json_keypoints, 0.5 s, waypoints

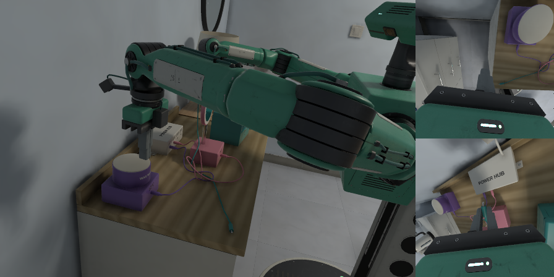R 706 -182 222, 17 42 -89, -14 -89 -44, 11. L 620 389 251, 0 0 -100, -11 -99 -1, 0. Base. Camera 349 959 588, 20 -89 -41, -96 -27 12
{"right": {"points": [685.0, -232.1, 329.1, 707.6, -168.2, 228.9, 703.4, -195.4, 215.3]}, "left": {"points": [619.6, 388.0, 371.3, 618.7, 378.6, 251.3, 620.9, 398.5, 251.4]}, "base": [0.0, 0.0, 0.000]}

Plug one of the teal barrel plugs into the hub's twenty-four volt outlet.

{"right": {"points": [679.4, -261.7, 219.9, 691.2, -196.9, 119.1, 691.5, -214.8, 109.7]}, "left": {"points": [619.9, 388.8, 371.5, 619.5, 379.3, 251.5, 621.7, 399.2, 251.5]}, "base": [-0.2, -0.2, 0.000]}
